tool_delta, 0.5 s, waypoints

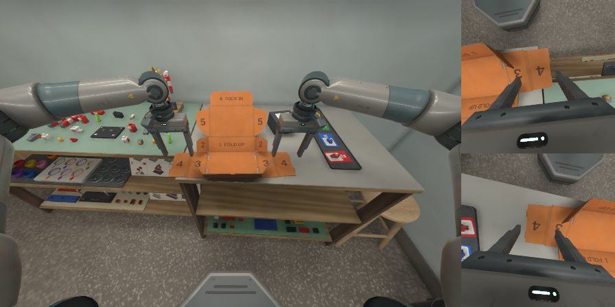R 224 433 433, -3 100 0, -100 -3 0, 93. L -208 433 434, 3 100 -1, -100 3 0, 94. Base. Head 0 45. Camera 498, 0 71 71, 100 0 0

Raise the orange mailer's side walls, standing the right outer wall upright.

R500502532500500499500 L505503532500500499500 B500500500
